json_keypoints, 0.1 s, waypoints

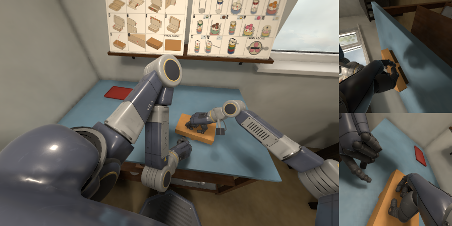R 466 67 53, -1 1 -100, -8 100 1, 10, tips 18 30 106, 18 65 108, 6 43 74, -10 40 66, -21 39 59. L 352 119 67, 67 53 -52, -53 83 17, 0, tips 33 -78 95, 29 -110 121, 5 -40 64, -10 -37 58, -22 -38 55. Base. Head 27 48. Camera 104 36 574, 60 30 -74, 45 -89 0
{"right": {"points": [466.6, 65.3, 173.4, 467.1, 52.2, 53.2, 464.7, 81.7, 53.6], "thumb": [17.9, 29.5, 106.4], "index": [17.6, 65.1, 107.5], "middle": [6.4, 43.2, 73.9], "ring": [-9.7, 40.3, 65.9], "little": [-21.4, 39.3, 59.5]}, "left": {"points": [271.6, 55.7, 129.8, 346.6, 127.6, 68.9, 357.1, 110.9, 65.5], "thumb": [32.5, -77.9, 94.8], "index": [29.2, -110.2, 120.8], "middle": [5.2, -40.5, 64.3], "ring": [-9.7, -37.5, 58.4], "little": [-22.0, -37.6, 54.6]}, "base": [0.0, 0.0, 0.000], "head": [0.470, 0.836]}

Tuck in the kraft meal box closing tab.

{"right": {"points": [465.7, 65.4, 168.7, 467.2, 52.6, 48.4, 464.9, 82.1, 48.9], "thumb": [18.0, 30.1, 106.2], "index": [17.4, 64.4, 108.0], "middle": [6.4, 43.3, 73.6], "ring": [-9.7, 40.3, 65.7], "little": [-21.2, 39.4, 59.0]}, "left": {"points": [285.2, 47.9, 105.5, 373.1, 119.6, 65.0, 381.2, 102.8, 57.7], "thumb": [32.4, -78.1, 94.7], "index": [29.2, -110.0, 120.8], "middle": [5.2, -40.1, 64.3], "ring": [-9.7, -38.0, 59.1], "little": [-21.8, -37.7, 54.7]}, "base": [-0.2, 0.5, -0.001], "head": [0.468, 0.836]}
